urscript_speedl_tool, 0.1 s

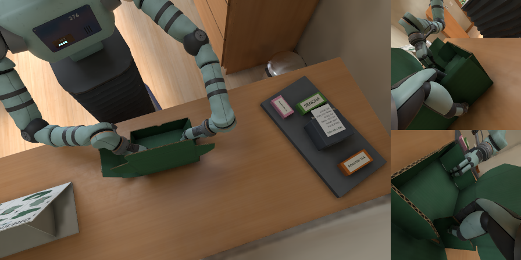R -228 934 220, 1 95 -30, 100 -2 -3, 0, tips 13 34 104, 17 44 105, 5 43 105. L -47 956 312, -13 99 -3, 96 14 24, 28, tips 13 -20 104, 18 -59 105, 3 -62 105. Base. Camera 983, -3 94 34, 100 3 0

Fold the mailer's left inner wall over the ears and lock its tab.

speedl(in_tool([0.000, 0.000, 0.000, 0.00, 0.00, 0.00]), a=5) # right
rq_move(255) # right
set_thumb([0.000, 0.000, 0.000]) # right
set_index([0.000, 0.000, 0.000]) # right
set_middle([0.000, 0.000, 0.000]) # right
speedl(in_tool([-0.007, 0.005, 0.007, 0.00, 0.00, 0.00]), a=5) # left
rq_move(201) # left
set_thumb([0.000, -0.019, -0.010]) # left
set_index([0.000, 0.021, -0.008]) # left
set_middle([0.000, 0.009, -0.010]) # left
set_base([0.000, 0.000, 0.00])
